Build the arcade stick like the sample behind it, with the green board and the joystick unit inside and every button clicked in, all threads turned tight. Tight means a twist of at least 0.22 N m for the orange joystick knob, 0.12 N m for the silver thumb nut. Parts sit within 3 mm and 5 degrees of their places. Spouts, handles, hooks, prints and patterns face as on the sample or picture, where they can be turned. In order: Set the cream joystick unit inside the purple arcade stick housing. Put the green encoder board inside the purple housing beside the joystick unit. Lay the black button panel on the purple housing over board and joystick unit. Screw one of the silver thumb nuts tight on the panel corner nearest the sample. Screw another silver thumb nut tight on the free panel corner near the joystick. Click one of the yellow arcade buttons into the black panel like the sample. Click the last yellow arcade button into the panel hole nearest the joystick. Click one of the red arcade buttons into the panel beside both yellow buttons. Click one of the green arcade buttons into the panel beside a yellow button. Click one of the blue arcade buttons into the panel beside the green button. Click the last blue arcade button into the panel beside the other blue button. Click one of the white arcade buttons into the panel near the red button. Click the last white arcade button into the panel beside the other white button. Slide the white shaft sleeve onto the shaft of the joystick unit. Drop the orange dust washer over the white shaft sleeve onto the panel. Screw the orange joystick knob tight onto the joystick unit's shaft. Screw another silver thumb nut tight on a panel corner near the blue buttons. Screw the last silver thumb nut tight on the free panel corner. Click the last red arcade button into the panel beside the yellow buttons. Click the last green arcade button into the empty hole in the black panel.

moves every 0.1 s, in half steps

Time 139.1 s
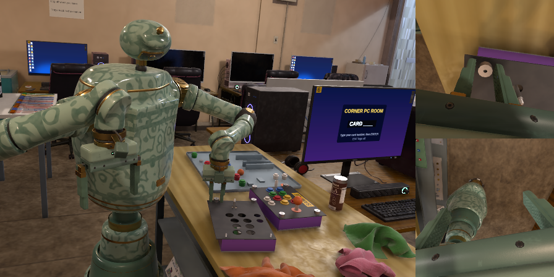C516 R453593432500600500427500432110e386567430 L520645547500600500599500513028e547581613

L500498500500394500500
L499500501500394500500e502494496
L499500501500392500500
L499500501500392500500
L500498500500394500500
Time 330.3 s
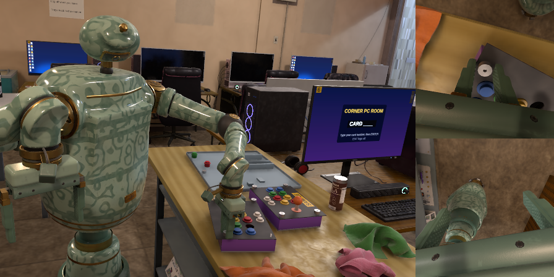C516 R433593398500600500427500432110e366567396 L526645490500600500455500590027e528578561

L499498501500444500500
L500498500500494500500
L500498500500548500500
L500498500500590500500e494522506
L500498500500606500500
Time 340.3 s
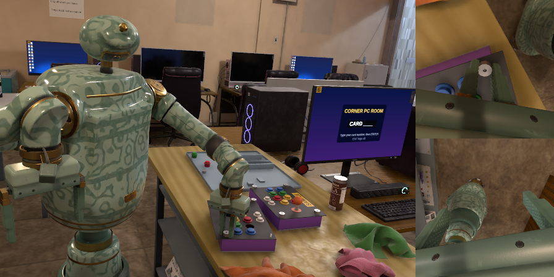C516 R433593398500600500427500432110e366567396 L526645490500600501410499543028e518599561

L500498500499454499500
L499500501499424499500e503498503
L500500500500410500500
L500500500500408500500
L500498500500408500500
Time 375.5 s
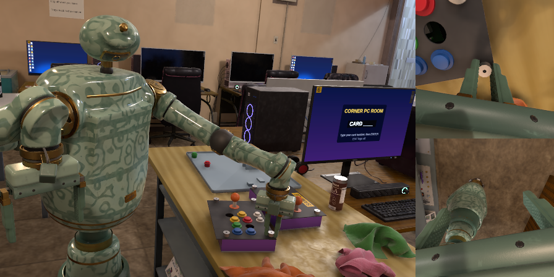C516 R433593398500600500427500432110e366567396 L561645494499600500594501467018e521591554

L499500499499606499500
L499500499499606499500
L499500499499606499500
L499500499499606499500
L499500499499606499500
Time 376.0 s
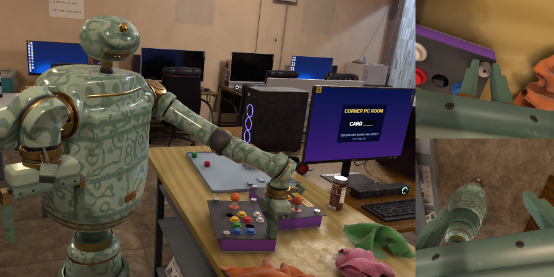C516 R433593398500600500426500432110e366567396 L561645494499600501511501401018e521591553

L497500500499604499500
L497500500499606499500
L497500500497606500500
L497500500499606501500
L497500500499606501500
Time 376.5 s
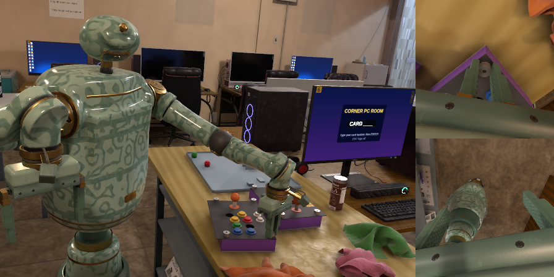C516 R433593398500600500426500432110e366567396 L561645494500600501421501438018e521591553

L497500500499604501500
L499500501499598501500
L499500501499562501500
hold
hold
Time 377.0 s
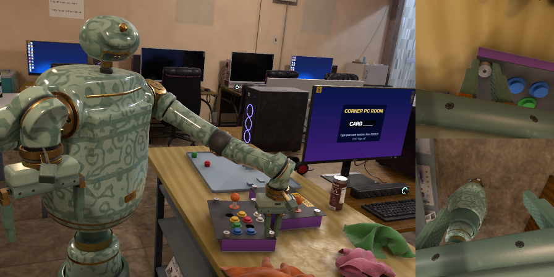C516 R433593398500600500427500432110e366567396 L561645494500600501400500491018e520592553

L499500501499500501500
hold
L499500501499500501510
L499500501499496501509
L499500501499484501500
L500498500500448500500
L500498500500412500500
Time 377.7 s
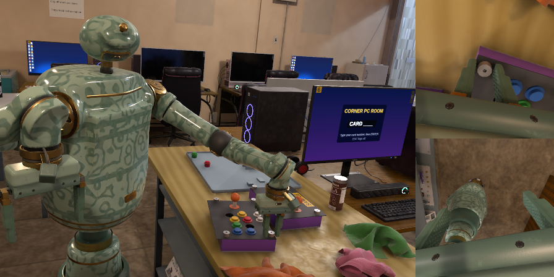C516 R433593398500600500427500432110e366567396 L561646494500600501404500472027e520592553

L500498500500398500500e506494503
L499500501500394500500
L499500501500394500500
L500498500500396500500
L500498500500394500500
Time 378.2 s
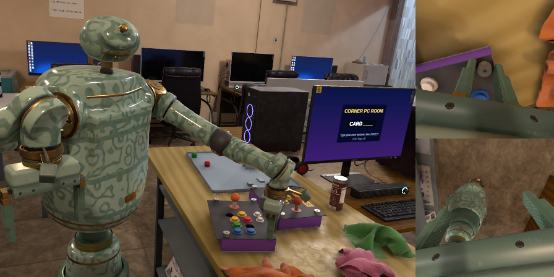C516 R433593398500600500427500432110e366567396 L561646494500600501472501404027e521591554

L500498500500394500500
L499498501500394500500
L499498501500394500500
L500500500500394500500
L500500500500394500500
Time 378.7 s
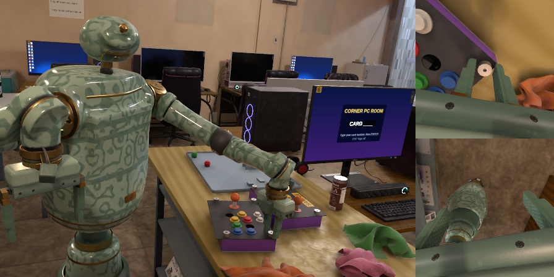C516 R433593398500600500427500432110e366567396 L560645494500600500567500426027e521591554

L499500501500396500500
L499498501500394500500
L500498500500394500500
L500500500500394500500
L499500501500394500500
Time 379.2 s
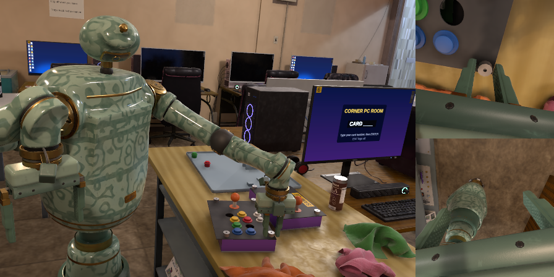C516 R433593398500600500427500432110e366567396 L561645494500600501600500508027e521591554

L499498501499394501500
L500498500499394501500
L500500500500394500500
L500500500500396500500
L499498501500394500500
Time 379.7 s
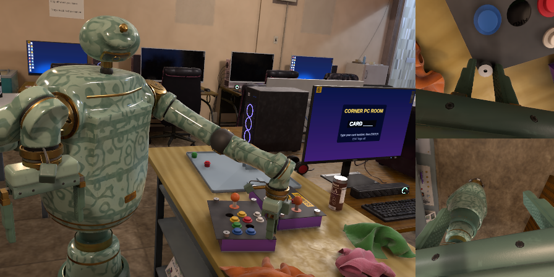C516 R433593398500600500427500432110e366567396 L561645493500600500536500593027e522590554

L499498501500394500500
L499500501500394500500
L500500500500394500500
L500498500500394500500e504490502
L500498500500394500500
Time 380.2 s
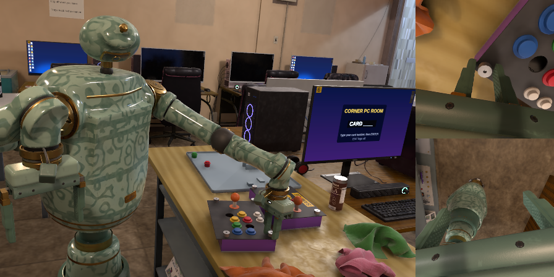C516 R433593398500600500427500432110e366567396 L560645494500600501439499580027e522589554

L501498501500402500473
L499500501499444501500
L499500501500496500500
L499500501499548499500
L499500501499588499500
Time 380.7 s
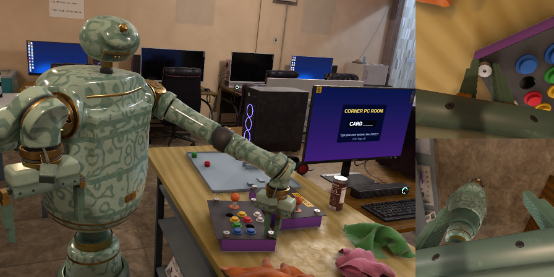C516 R433593398500600500427500432110e366567396 L560645494500600500419500559019e522589555

L500500500500604500500
L500500500500606500500
L500500500500606500500
L500500500500606500500
L500500500500606500500
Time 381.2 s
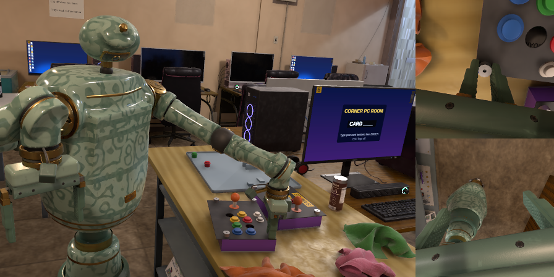C516 R433593398500600500427500432110e366567396 L560645494500600501507499600019e522589554

L500500500500606500500
L500500500500606500500
L500500500500606500500
L500500500500606500500
L499500499500606500500
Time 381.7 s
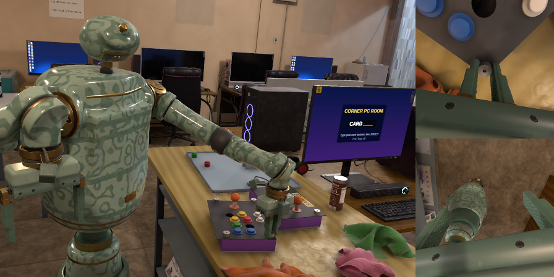C516 R433593398500600500427500432110e366567396 L561645494500600501589500546019e521590554

L499500499500606500500
L499500499500606500500
L499500499500604500500
L499500499500606500500
L499500499500606500500
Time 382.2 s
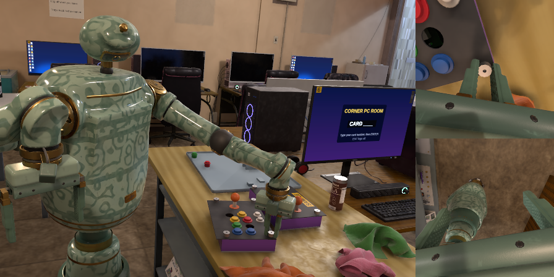C516 R433593398500600500427500432110e366567396 L561645494500600501586500449019e521591554

L499500499500606500500
L499500499500606500500
L499500499500606500500
L497500500500606500500
L497500500500606500500
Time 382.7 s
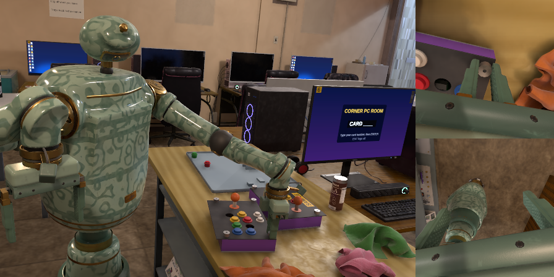C516 R433593398500600500427500432110e366567396 L561645494500600500502500400019e521591554

L497500500500606500500
L497500500500606500500
L497500500500606500500
L497500500500606500500
L497500500500606500500
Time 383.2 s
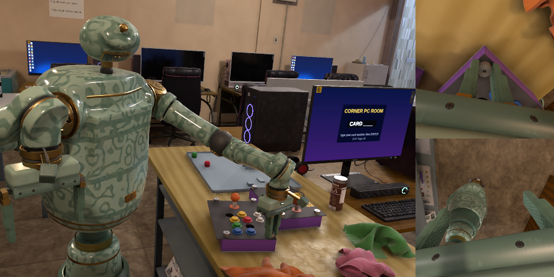C516 R433593398500600500427500432110e366567396 L561645494500600500416500446019e521592553

L497500500500598500500
L499500501500562500500
hold
hold
hold
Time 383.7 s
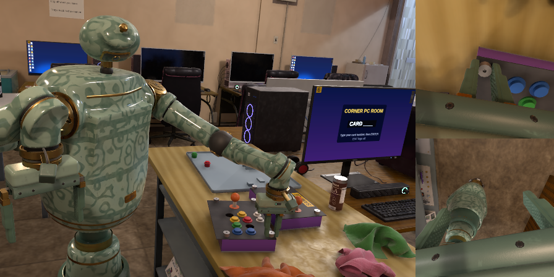C516 R433593398500600500427500432110e366567396 L561646494500600500400500491019e520592553

L499500501500496500510
L499500501500486500509
L499500501500454500500
L500498500500424500500
L500498500500412500500
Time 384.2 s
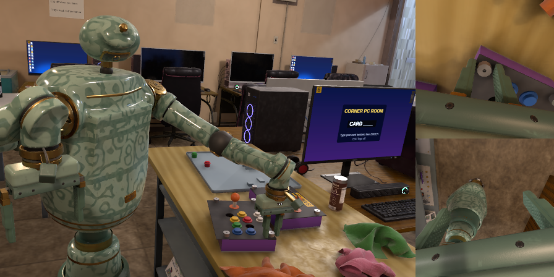C516 R433593398500600500427500432110e366567396 L560646494500600500409500459028e520592553

L500498500500410500500e504492502
L500498500500410500500
L499498501500410500500
L499500501500408500500
L500500500500408500500
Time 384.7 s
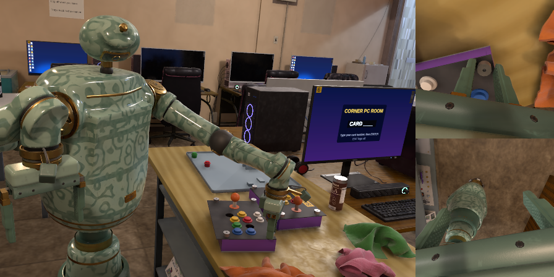C516 R433593398500600500427500432110e366567396 L560646494500600500473500404028e521591554

L500498500500410500500
L500498500500410500500
L499500501500408500500
L499500501500416500472
L499500501500452500500
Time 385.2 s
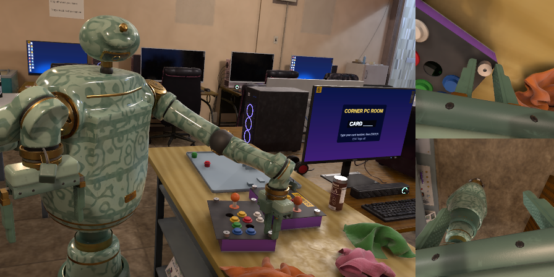C516 R433593398500600500427500432110e366567396 L560646494500600500555500416019e521591554

L500498500500498500500
L500498500500544500500
L500498500500580500500
L500498500500594500500
L500498500500594500500
